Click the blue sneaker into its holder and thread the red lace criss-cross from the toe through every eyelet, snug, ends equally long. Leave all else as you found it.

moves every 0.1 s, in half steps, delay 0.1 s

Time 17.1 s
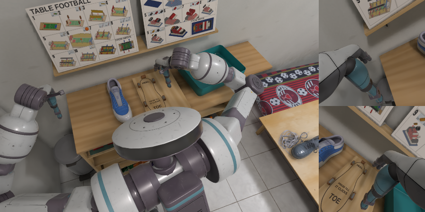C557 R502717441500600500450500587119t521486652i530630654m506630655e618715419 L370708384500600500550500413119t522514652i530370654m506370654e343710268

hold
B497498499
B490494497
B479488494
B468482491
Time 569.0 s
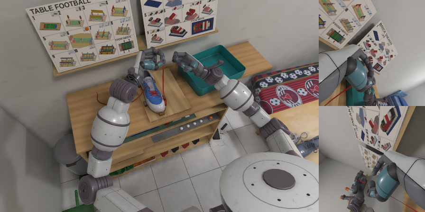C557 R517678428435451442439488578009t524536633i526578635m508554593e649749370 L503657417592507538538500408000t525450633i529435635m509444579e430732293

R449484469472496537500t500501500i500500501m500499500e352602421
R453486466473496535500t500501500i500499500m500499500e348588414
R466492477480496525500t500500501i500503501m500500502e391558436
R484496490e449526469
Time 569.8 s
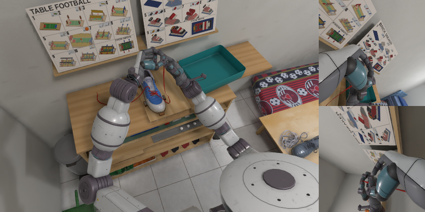C557 R505672422456422456441488580007t525539633i527577635m508554593e613772351 L503657417592507538538500408000t525450633i529435635m509444579e430732293

hold
R497500497 L498500499
hold
L499500497
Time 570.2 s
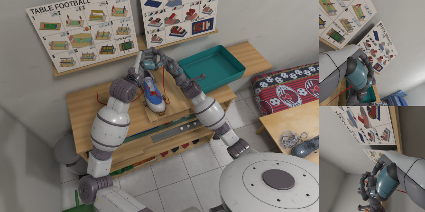C557 R505672421456422456441488580007t525539633i527577635m508554593e612772351 L503657417592507538538500408000t525450633i529435635m509444579e430732293

hold
hold
hold
hold
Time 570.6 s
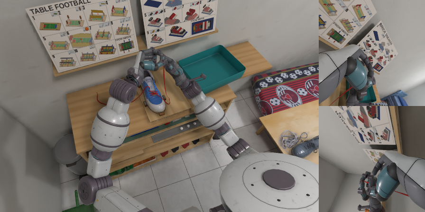C557 R505672421456422456441488580007t525539633i527577635m508554593e612772351 L503657417592507538538500408000t525450633i529435635m509444579e430732292

hold
hold
hold
hold
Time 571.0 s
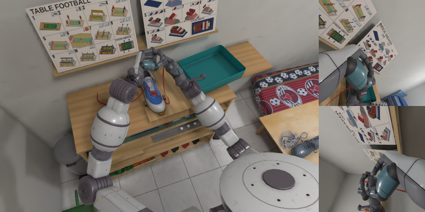C557 R505672421456422456441488580007t525539633i527577635m508554593e612772351 L503657417592507538538500408000t525450633i529435635m509444579e430732292

hold
hold
hold
hold
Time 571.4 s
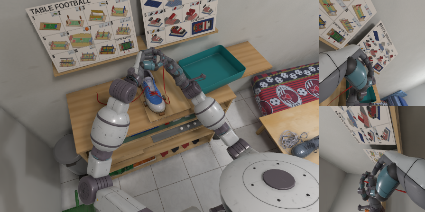C557 R505672421456422456441488580007t525539633i527577635m508554593e612772351 L503657417592507538538500408000t525450633i529435635m509444579e430732293

hold
R490492492
R481482482
R476478477
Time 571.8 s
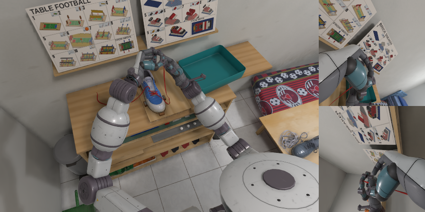C557 R504672421456422456441488580007t525539633i527577635m508554593e612772351 L503657417592507538538500408000t525450633i529435635m509444579e430732293

R480480478
R486486485
R494492492
R499498496e494502494
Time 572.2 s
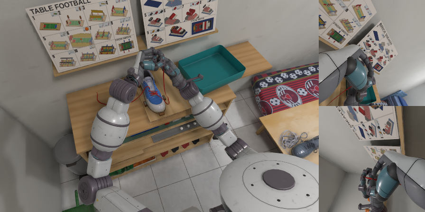C557 R500668416456422455441488580007t525539633i527577635m508554593e609772352 L503657416592507538538500408000t525450633i529435635m509444579e430732292

hold
L500500500
Rt500502500i500499500
Rt499505500i500495500
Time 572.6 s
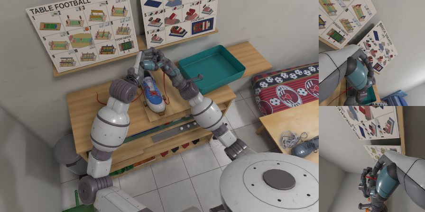C557 R500668416456422456441488580007t525539633i527577635m508554593e609772351 L503657416592507538538500408000t525450633i529435635m509444579e430732292

hold
Rt500504500i501495500
Rt500503500i500495500
Ri500495500
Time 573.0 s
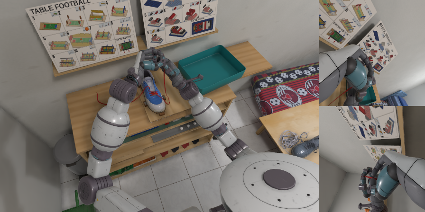C557 R500668416456422456441488580000t524543633i527573635m508554593e609772351 L503657417592507538538500408000t525450633i529435635m509444579e430732292

Rt500503500i500495500
Rt500504500i500495500
Rt500504500i500495500
Rt500504500i501495499
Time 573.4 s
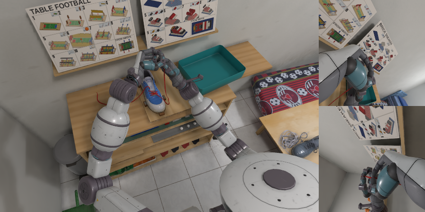C557 R500668416456422456441488580000t524546633i527567636m508554593e609772351 L503657417592507538538500408000t525450633i529435635m509444579e430732292

Rt500505499i501495498
Rt500501499i500499499
Rt500503498i500497498m500500499
Rt501505497i501495497m500499496
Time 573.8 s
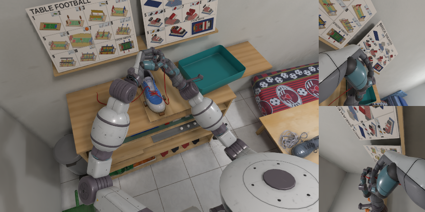C557 R500668416456422456441488580000t524548634i528565636m508554593e609772351 L503657417592507538538500408000t525450633i529435635m509444579e430732292

Rt501506497i501493496
Rt501506497m500500496
Rm500500496
Rm500500496
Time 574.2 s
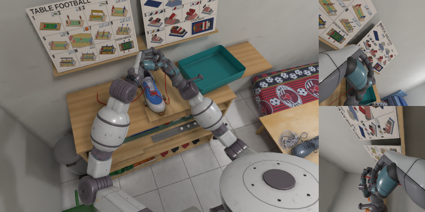C557 R500668416456422456441488580000t524548633i528564635m509554589e609772351 L503657417592507538538500408000t525450633i529435635m509444579e430732292

Rm500500496
Rm500500496
Rm500500496
R502500501m500500496
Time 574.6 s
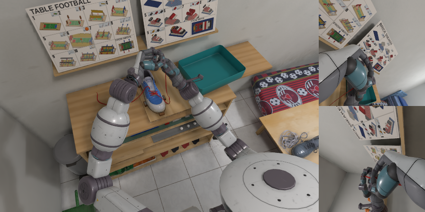C557 R500668416456422456441488580000t524548633i528564635m509554583e609772351 L503657417592507538538500408000t525450633i529435635m509444579e430732292

R503500503
Rm500501498
R502500501m500502498
hold
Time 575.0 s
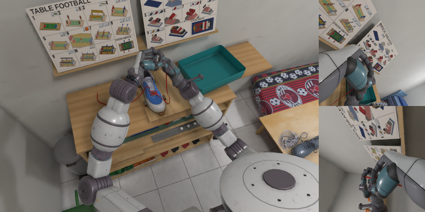C557 R500668416456422455441488580000t524548633i528564635m509555580e609772351 L503657417592507538538500408000t525450633i529435635m509444579e430732292

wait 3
Rt501508496i502492495
Rt501510495i502491494
hold
hold
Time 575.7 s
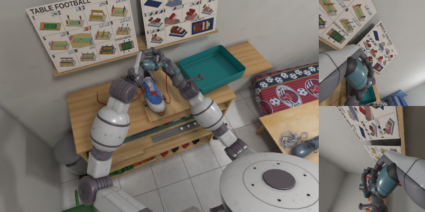C557 R500667416456422456441488580000t525549633i528564635m509556579e609772351 L503657417592507538538500408000t525450633i529435635m509444579e430732292

hold
hold
hold
R506494502511502481500e552472540 L503496499493500502500
R513488505522502463500t501510495i502490494e602438577 L503494499486500503500t501490494i501510494
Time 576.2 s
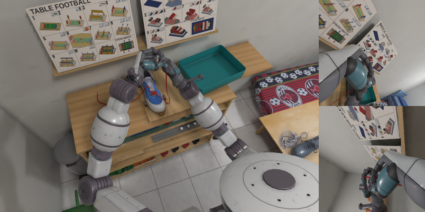C557 R500668416455423455441488580000t524549633i528564635m509556579e609772351 L503657417592507538538500408000t525450633i529435635m509444579e430732292

R522480510527502454500e629408595 L507490498482502504500
R520482509528502451500e635384597 L509490499482502504500
R517482506530504451500e636360594 L503488499481502506500
R515482505530504451500e628346582 L500488500481504506500
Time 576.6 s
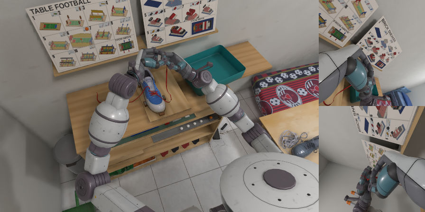C557 R503665417434450444439492579000t524549633i528564635m509556579e631756368 L504656416592514536538489408000t524450633i528435635m509444579e428726295

R516482508528504451500 L504490499483506507500
R518482509529504449500 L506492500483508507500
R520484509529502449500 L506492502483508507500
R518484509528502453500 L506492500485508505500
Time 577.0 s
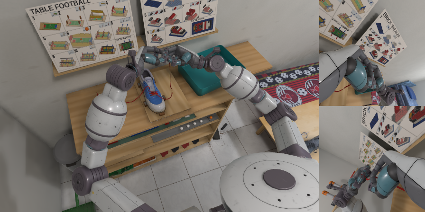C557 R505663418422486439439497579000t524549633i528564635m509556579e654725382 L505654416593522529534479408000t524450633i528435635m509444579e427718299

R511488506518502468500 L504498499492506504500
R505494504
hold
R499500502
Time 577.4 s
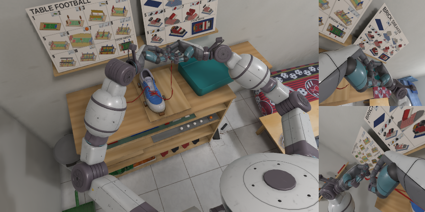C557 R507662419421507439439500579000t524549633i528564635m509556579e661707386 L506654416593526525531475408000t524450633i528435635m509444579e427713302

L499498502
L500498500
L502498501
hold
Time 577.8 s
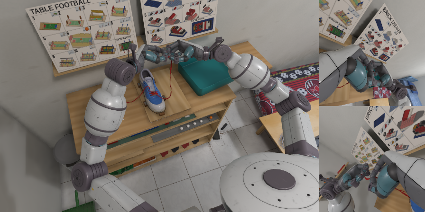C557 R507662419421507439439500579000t524549633i528564635m509556579e661706386 L506653416593526525531475408000t524450633i528435635m509444579e427713302

R500498500 L502498501
hold
hold
hold
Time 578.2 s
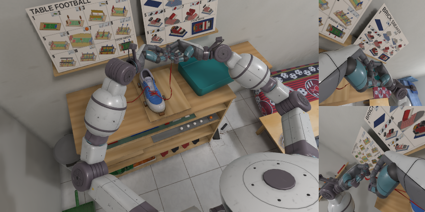C557 R507662419421507439439500579000t524549633i528564635m509556579e661706386 L506653416593526525531475408000t524450633i528435635m509444579e427713302

hold
hold
hold
hold
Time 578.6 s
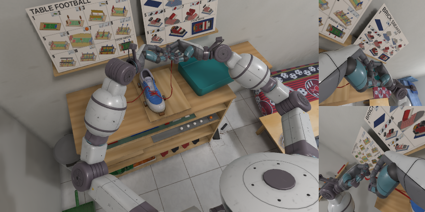C557 R507662419421507439439500579000t524549633i528564635m509556579e661706386 L506653416593526525531475408000t524450633i528435635m509444579e427713302

hold
hold
hold
hold
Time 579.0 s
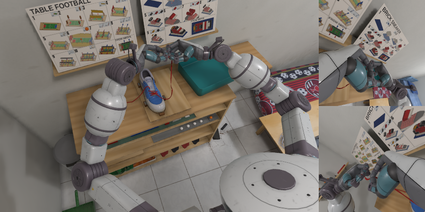C557 R507662419421507439439500579000t524549633i528564635m509556579e661706386 L506653416593526525531475408000t524450633i528435635m509444579e427713302

hold
hold
hold
hold
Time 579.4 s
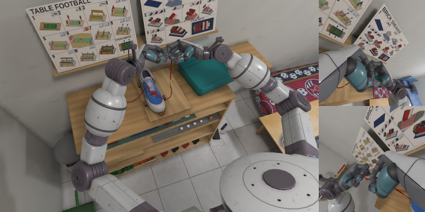C557 R507662419421507439439500579000t524549633i528564635m509556579e661706386 L506653416593526525531475408000t524450633i528435635m509444579e427713302

hold
hold
hold
hold
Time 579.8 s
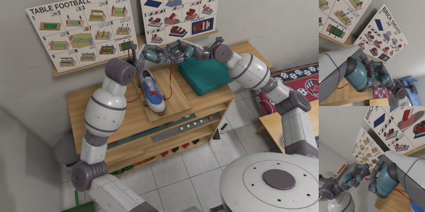C557 R507662419421507439439500579000t524549633i528564635m509556579e661706386 L506653416593526525531475408000t524450633i528435635m509444579e427713302

hold
hold
hold
hold
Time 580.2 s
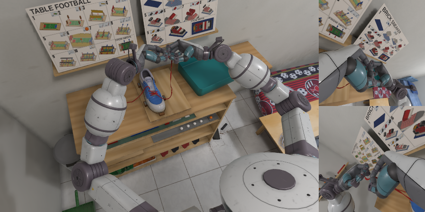C557 R507662419421507439439500579000t524549633i528564635m509556579e661706386 L506653416593526525531475408000t524450633i528435635m509444579e427713302

hold
L496498499
L495496496
L495496496
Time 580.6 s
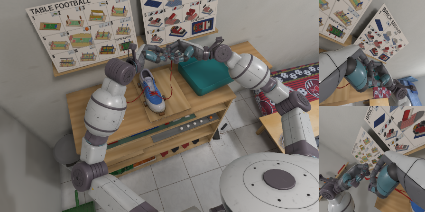C557 R507662419421507439439500579000t524549633i528564635m509556579e661706386 L506653416593526525531475408000t524450633i528435635m509444579e427713302

hold
hold
hold
hold
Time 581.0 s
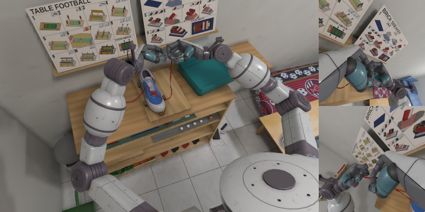C557 R507662419421507439439500579000t524549633i528564635m509556579e661706386 L505653415593526525531475408000t524450633i528435635m509444579e427713302

hold
L500502500
hold
hold
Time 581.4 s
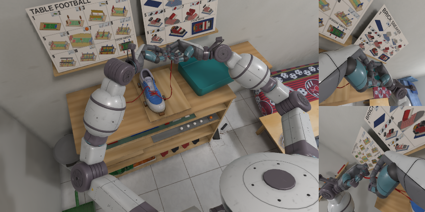C557 R507662419421507439439500579000t524549633i528564635m509556579e661706386 L505653415593526525531475408000t524450633i528435635m509444579e427713302

hold
hold
hold
hold
L498500499
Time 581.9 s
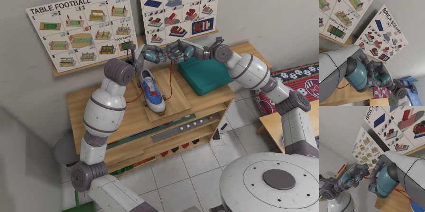C557 R507662419421507439439500579000t524549633i528564635m509556579e661706386 L505653415593526525531475408000t524450633i528435635m509444579e427713302

hold
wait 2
Lt502491495i502509495m500500501
Lt501498498i501502498m500501506
Lt500505500i499494500m500501511
